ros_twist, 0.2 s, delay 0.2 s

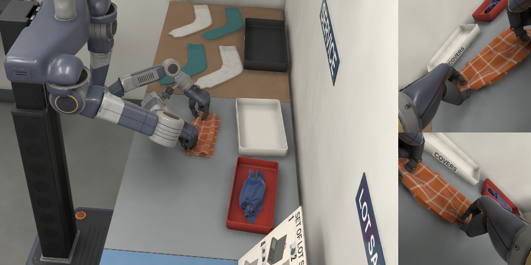R 416 65 814, 8 0 -100, 100 -4 8, 0, tips 16 37 123, 17 54 123, 7 45 63, -10 43 56, -22 42 51. L 448 253 815, 9 -1 -100, -96 26 -9, 1, tips 16 -35 123, 16 -57 123, 7 -45 63, -10 -43 56, -22 -42 51. Base. Camera 508 -1518 2175, -3 78 -63, 100 7 4

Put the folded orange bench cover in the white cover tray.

right_twist: {linear: {x: 0.004, y: 0.002, z: 0.009}, angular: {x: 0.00, y: 0.00, z: 0.00}}
right_gripper: {position: 0.000}
right_thumb: {thumb_x: 0.001, thumb_y: 0.006, thumb_z: 0.000}
right_index: {index_x: -0.001, index_y: -0.009, index_z: -0.005}
right_middle: {middle_x: 0.000, middle_y: 0.000, middle_z: 0.000}
right_ring: {ring_x: 0.000, ring_y: 0.000, ring_z: 0.000}
right_little: {little_x: 0.000, little_y: 0.000, little_z: 0.000}
left_twist: {linear: {x: 0.003, y: 0.000, z: 0.008}, angular: {x: 0.00, y: 0.01, z: 0.00}}
left_gripper: {position: 0.000}
left_thumb: {thumb_x: 0.000, thumb_y: 0.000, thumb_z: 0.000}
left_index: {index_x: 0.000, index_y: 0.000, index_z: 0.000}
left_middle: {middle_x: 0.000, middle_y: 0.000, middle_z: 0.000}
left_ring: {ring_x: 0.000, ring_y: 0.000, ring_z: 0.000}
left_little: {little_x: 0.000, little_y: 0.000, little_z: 0.000}
cmd_vel: {linear: {x: 0.000, y: 0.000}, angular: {z: 0.00}}
